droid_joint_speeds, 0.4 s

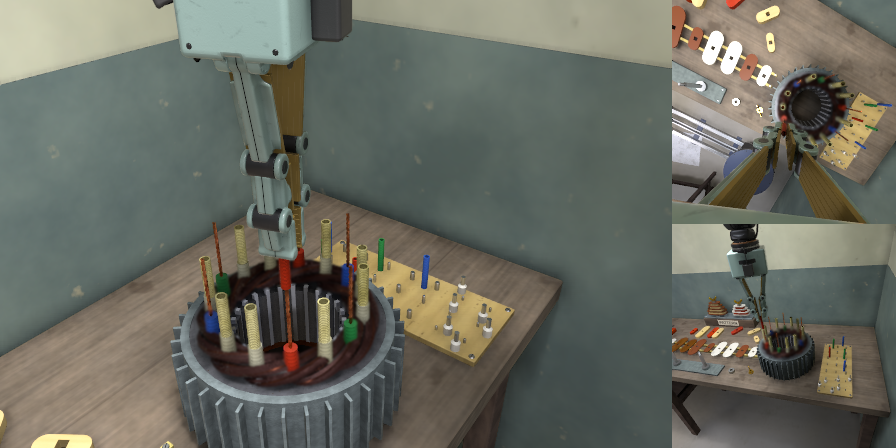R joints -1 31 103 0 46 -19, 772 19 294, 0 0 -100, 34 -94 0, 9. Torso joints 166. Camera 467 335 565, 52 -67 -52, -79 -61 -1

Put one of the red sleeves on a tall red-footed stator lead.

[0.00, 0.11, 0.08, 0.00, -0.18, 0.00, 0.95, 0.000]
